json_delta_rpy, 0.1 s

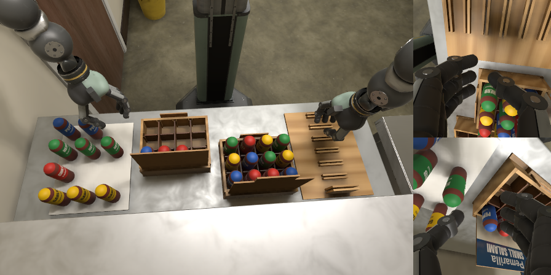R 433 -374 179, 22 19 -96, -60 80 2, 48, tips 0 -34 145, 23 32 146, 0 32 146, -23 32 147. L 500 229 172, -15 0 -99, 99 -2 -15, 15, tips 0 17 145, 23 -15 146, 0 -15 146, -23 -15 146. Base. Camera 767 -141 769, -39 4 -92, 8 100 1

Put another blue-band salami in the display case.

{"right": {"position": {"x": -5.3, "y": -21.5, "z": -4.3}, "rotation": {"roll": -0.1, "pitch": 0.2, "yaw": -0.2}}}
